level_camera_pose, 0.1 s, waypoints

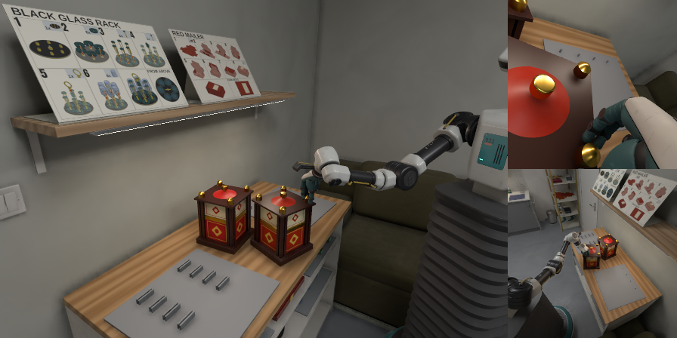R 218 485 1036, 1 100 -1, -21 1 98, 29, tips 15 25 125, 24 69 126, 6 69 125, -10 40 66, -21 40 59. Base. Camera 724, 0 33 94, 100 0 0
R555621509501600499479501598029t500500500i500500500m500500500r500500500l500500500 B500500500

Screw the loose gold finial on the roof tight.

R555621509501600500455501589029r500500499
